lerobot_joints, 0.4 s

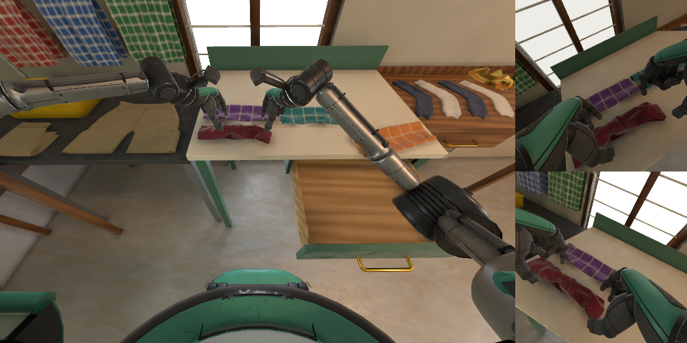R joints 53 25 -44 101 35 -76 48, 570 -23 945, 1 30 -96, 99 10 4, 36, tips 15 12 124, 15 82 125, 6 44 74, -10 40 66, -21 39 60. L joints 102 51 -104 102 67 -42 63, 579 110 943, 1 -30 -95, -99 12 -4, 36, tips 15 -12 124, 15 -82 125, 6 -43 74, -10 -40 66, -22 -39 60. Torso joints 252. Base. Head 0 48. Camera 127 0 1294, 58 0 -82, 0 -100 0
{"right_j1.pos": 52.7, "right_j2.pos": 24.8, "right_j3.pos": -43.7, "right_j4.pos": 101.1, "right_j5.pos": 35.0, "right_j6.pos": -76.5, "right_j7.pos": 48.2, "right_grip.pos": 38, "right_thumb_x.pos": 15.0, "right_thumb_y.pos": 11.7, "right_thumb_z.pos": 124.5, "right_index_x.pos": 15.1, "right_index_y.pos": 81.9, "right_index_z.pos": 125.4, "right_middle_x.pos": 6.2, "right_middle_y.pos": 43.8, "right_middle_z.pos": 74.2, "right_ring_x.pos": -9.8, "right_ring_y.pos": 40.2, "right_ring_z.pos": 66.0, "right_little_x.pos": -21.5, "right_little_y.pos": 38.7, "right_little_z.pos": 59.6, "left_j1.pos": 101.7, "left_j2.pos": 50.5, "left_j3.pos": -104.4, "left_j4.pos": 102.2, "left_j5.pos": 66.6, "left_j6.pos": -41.6, "left_j7.pos": 62.9, "left_grip.pos": 37, "left_thumb_x.pos": 14.8, "left_thumb_y.pos": -12.0, "left_thumb_z.pos": 124.1, "left_index_x.pos": 15.0, "left_index_y.pos": -81.8, "left_index_z.pos": 125.4, "left_middle_x.pos": 6.3, "left_middle_y.pos": -43.3, "left_middle_z.pos": 74.4, "left_ring_x.pos": -9.8, "left_ring_y.pos": -40.2, "left_ring_z.pos": 66.0, "left_little_x.pos": -21.5, "left_little_y.pos": -39.3, "left_little_z.pos": 59.7, "t1.pos": 252.1, "forward.pos": 0.0, "left.pos": 0.0, "turn_left.pos": 0.0, "pan.pos": 0.1, "tilt.pos": 48.1}

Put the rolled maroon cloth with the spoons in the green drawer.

{"right_j1.pos": 55.9, "right_j2.pos": 17.9, "right_j3.pos": -45.7, "right_j4.pos": 91.5, "right_j5.pos": 34.2, "right_j6.pos": -75.3, "right_j7.pos": 47.7, "right_grip.pos": 38, "right_thumb_x.pos": 15.1, "right_thumb_y.pos": 11.5, "right_thumb_z.pos": 124.5, "right_index_x.pos": 15.1, "right_index_y.pos": 82.1, "right_index_z.pos": 125.4, "right_middle_x.pos": 6.1, "right_middle_y.pos": 43.2, "right_middle_z.pos": 73.9, "right_ring_x.pos": -9.9, "right_ring_y.pos": 40.2, "right_ring_z.pos": 66.0, "right_little_x.pos": -21.2, "right_little_y.pos": 38.6, "right_little_z.pos": 59.7, "left_j1.pos": 101.6, "left_j2.pos": 46.7, "left_j3.pos": -105.4, "left_j4.pos": 96.6, "left_j5.pos": 71.2, "left_j6.pos": -41.0, "left_j7.pos": 60.3, "left_grip.pos": 37, "left_thumb_x.pos": 15.5, "left_thumb_y.pos": -12.4, "left_thumb_z.pos": 124.1, "left_index_x.pos": 15.0, "left_index_y.pos": -81.3, "left_index_z.pos": 125.5, "left_middle_x.pos": 6.3, "left_middle_y.pos": -43.2, "left_middle_z.pos": 74.4, "left_ring_x.pos": -9.8, "left_ring_y.pos": -40.6, "left_ring_z.pos": 66.4, "left_little_x.pos": -21.1, "left_little_y.pos": -39.4, "left_little_z.pos": 59.0, "t1.pos": 252.4, "forward.pos": 0.0, "left.pos": 0.0, "turn_left.pos": 0.0, "pan.pos": 0.0, "tilt.pos": 48.1}
